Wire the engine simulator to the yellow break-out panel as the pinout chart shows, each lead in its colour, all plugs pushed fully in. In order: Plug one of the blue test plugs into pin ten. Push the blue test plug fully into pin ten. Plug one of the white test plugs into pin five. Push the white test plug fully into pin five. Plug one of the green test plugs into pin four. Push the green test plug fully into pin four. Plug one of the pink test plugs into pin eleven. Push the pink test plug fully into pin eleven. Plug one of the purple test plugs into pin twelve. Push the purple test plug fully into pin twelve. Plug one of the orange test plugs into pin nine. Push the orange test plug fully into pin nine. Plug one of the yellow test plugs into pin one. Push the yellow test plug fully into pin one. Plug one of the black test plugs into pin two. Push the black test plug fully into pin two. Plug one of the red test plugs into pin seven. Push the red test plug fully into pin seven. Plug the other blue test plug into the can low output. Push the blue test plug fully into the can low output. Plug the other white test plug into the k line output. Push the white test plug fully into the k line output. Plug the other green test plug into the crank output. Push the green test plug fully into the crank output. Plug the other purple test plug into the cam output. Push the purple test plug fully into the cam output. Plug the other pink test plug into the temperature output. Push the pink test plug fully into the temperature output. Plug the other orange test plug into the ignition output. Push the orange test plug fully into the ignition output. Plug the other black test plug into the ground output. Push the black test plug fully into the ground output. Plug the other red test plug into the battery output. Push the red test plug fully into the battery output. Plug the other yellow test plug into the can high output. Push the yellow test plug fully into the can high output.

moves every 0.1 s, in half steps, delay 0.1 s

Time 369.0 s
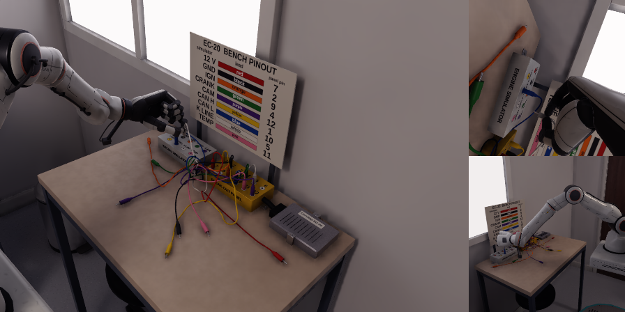C534 R471662522592537484517501599000t524554655i526579657m509564589r486561579l469560572e400568419

hold
hold
R502496498
hold
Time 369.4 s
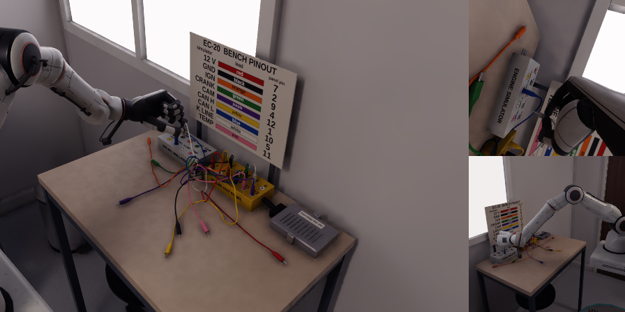C534 R471662522592537485517500599000t524554655i526579657m509564589r486561579l469560572e401568419

hold
hold
hold
hold
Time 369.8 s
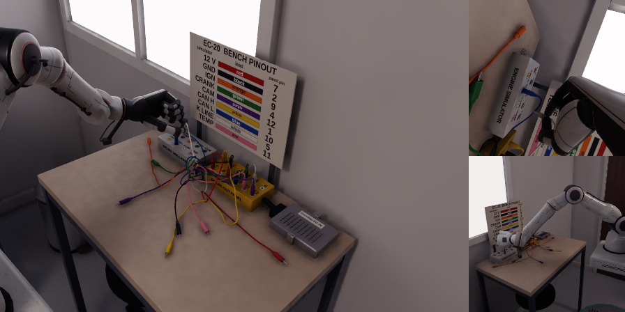C534 R471662522592537485517500599000t524554655i526579657m509564589r486561579l469560572e401568419

hold
hold
hold
R498498498497508496500
R496502501495516495500
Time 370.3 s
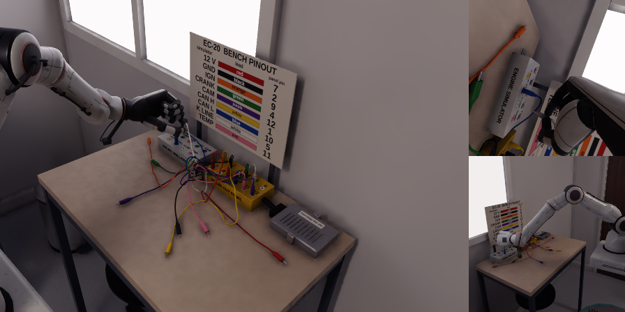C534 R471661522592536484517500599000t524554655i526579657m509564589r486561579l469560572e400569420

R494506503495518495500
R494502501495518495500
R496500499497512494500
hold
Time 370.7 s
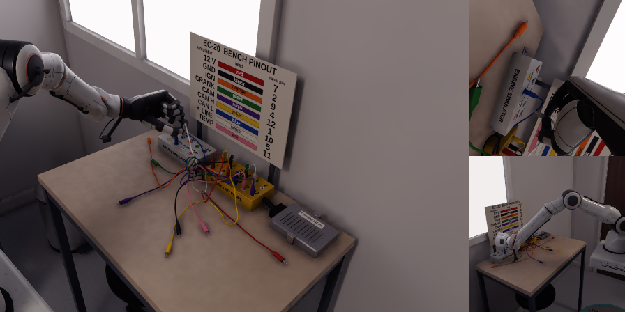C534 R470662522590533472529503596000t524554655i526579657m509564589r486561579l469560572e399575424

hold
hold
Rt507526485
hold
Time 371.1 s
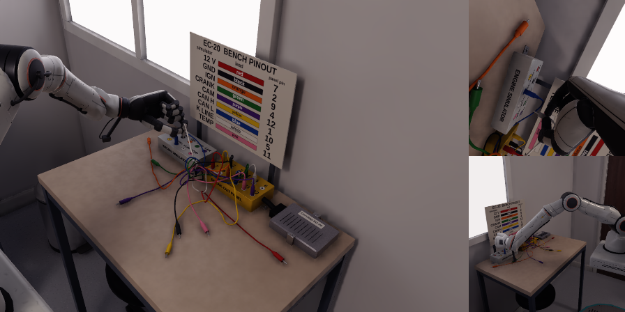C534 R470662522590531470531503595000t524554655i526579657m509564589r486561579l469560572e398577425

hold
hold
hold
R500506498500504500500
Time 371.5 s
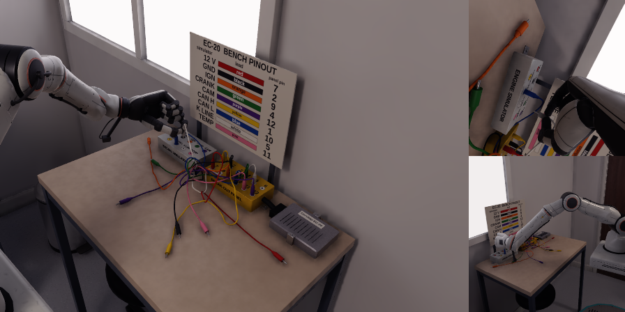C534 R470662522590531470531503595000t525554655i526578657m509564589r486561579l469560572e398577425

R500518498500508500500
R498532498500510500500
R498534500500508500500
R500528498t503527484i505476484
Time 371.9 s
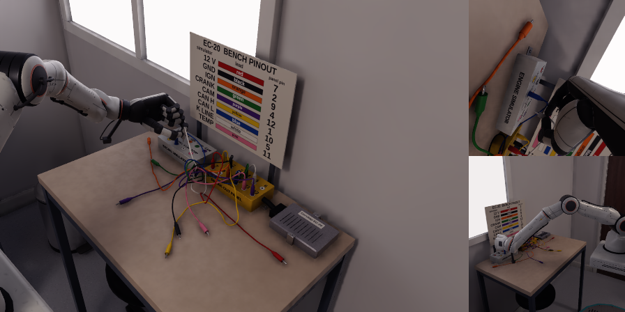C534 R470668522588532465536503593000t525554655i526578657m509564589r486561579l469560572e398585428

R500516498
R499510496t503524486i504478486
R499508496t503521489i504481489m500501499
R500506498t502516491i502485491m500501498r500501498l500501499
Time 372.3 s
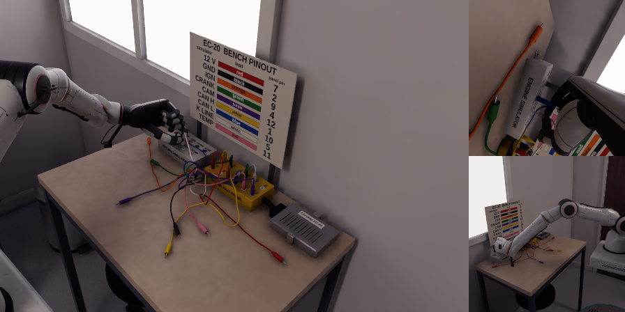C534 R470672522588532464537503593000t524554655i527578657m509564588r486561579l469560572e398587428

R500506498t502514493i502486493r500501499
R501506496i503487493m501500500
R503506495i503486492m500500501l501499501
R502506498t503517491i504484491r499500501
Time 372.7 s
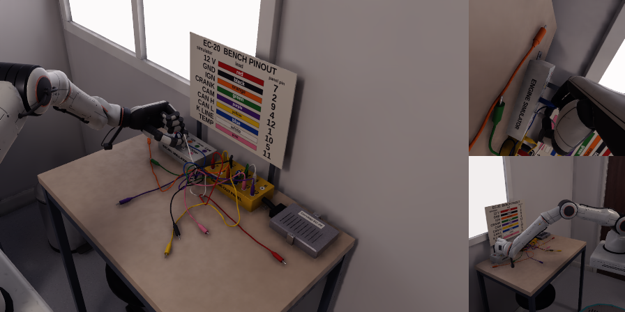C534 R470673522588532464537503593000t524554655i526579657m510565587r486562578l468561571e398588429

R500506498t503520489i503481489m500499501
R495508497t503522487i500478485
R491508494t504524486i497475483
R495502493t507526484i502473481m500500501
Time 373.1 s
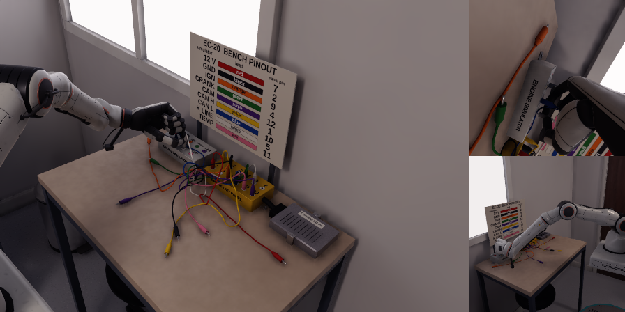C534 R470674523588532464537503593000t521556655i530580659m509564588r485562579l468560572e398589429

R498502492
R501500494
R501500496
hold
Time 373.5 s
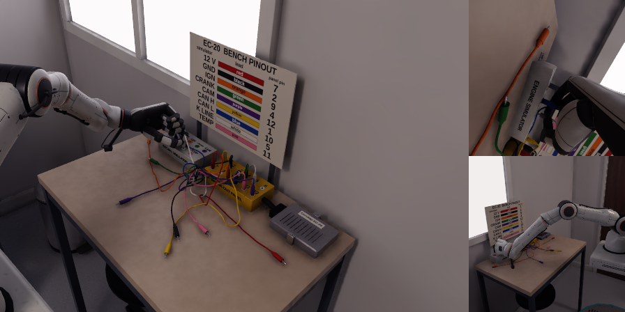C534 R469674522588532464537503593000t521556655i526579658m509564589r485562579l468560572e398589429

hold
hold
R499502496
hold
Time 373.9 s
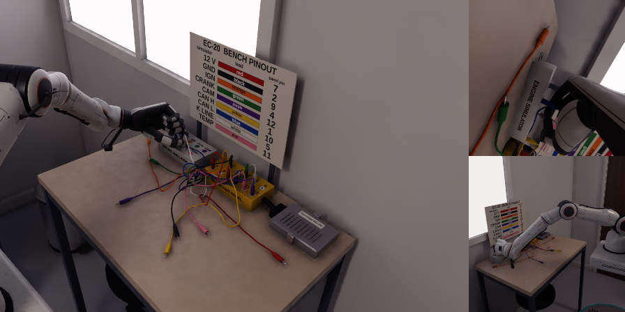C534 R470674523588532464537503593000t521556655i526579658m509564589r485562579l468560572e398589429

hold
hold
hold
hold
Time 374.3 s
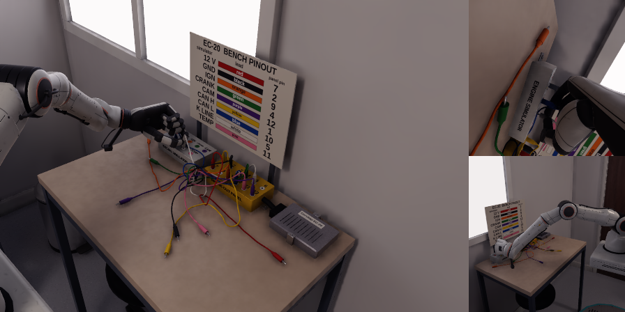C534 R470674523588532464537503593000t521555655i526579658m509564589r485562579l468560572e398589429

hold
hold
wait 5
R503504495500500500500
R506506497
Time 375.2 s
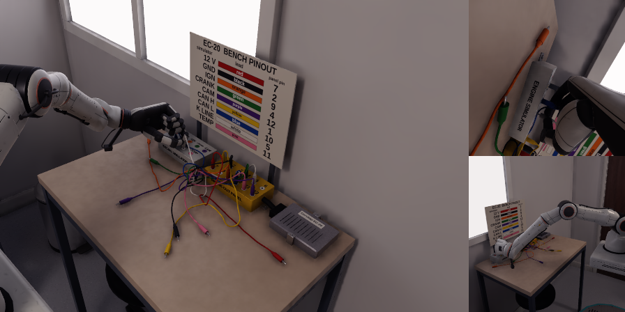C534 R470674523588532464537503593000t521555655i526579658m509564589r485562579l468560572e398589429

R504506499500498500500
R500506500
R498508500
R495510497
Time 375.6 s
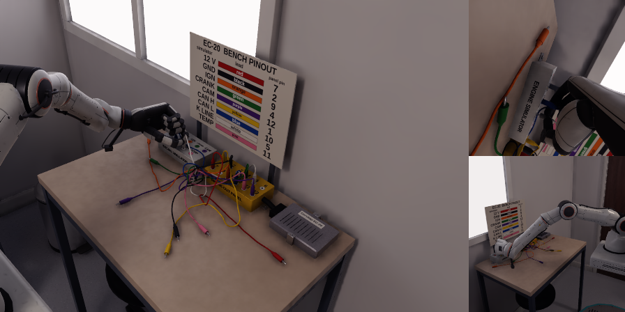C534 R470675523588533465536502593000t520555655i526579658m509564589r485562579l468560572e398589429

R497508494
R498508492
R499508494
R502508498
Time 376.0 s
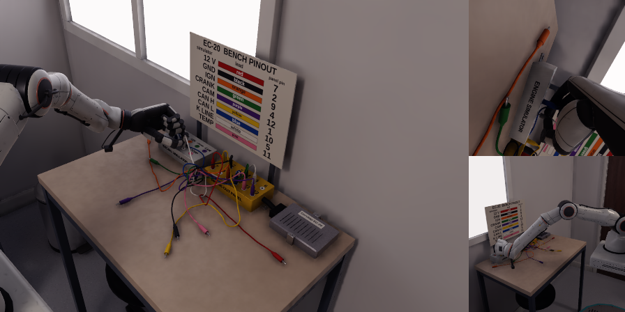C534 R470675523588533465536502593000t520555655i526579658m509564590r485562579l468560572e398589429

hold
hold
hold
hold
